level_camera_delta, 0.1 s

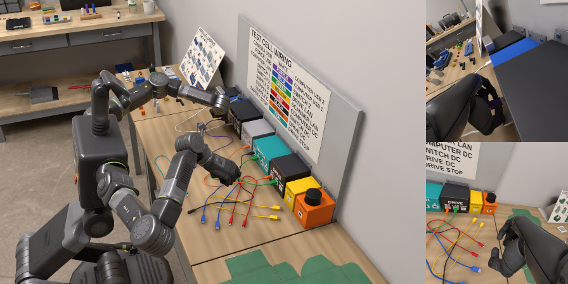R 40 942 1061, 5 97 25, 99 0 -17, 8, tips 18 30 107, 18 64 108, 7 43 74, -10 41 66, -22 39 60. L 55 1144 1738, 22 96 15, 37 6 -93, 4, tips 18 -33 107, 19 -59 108, 6 -45 63, -10 -43 56, -22 -42 51. Base. Camera 1183, 0 59 81, 100 0 0

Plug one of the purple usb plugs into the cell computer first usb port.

R499500500500500500500t500500500i500500500m500500500r500500500l500500499 L489499497500500500496t504478486i505522484m500500500r500500500l501501501 B500500500
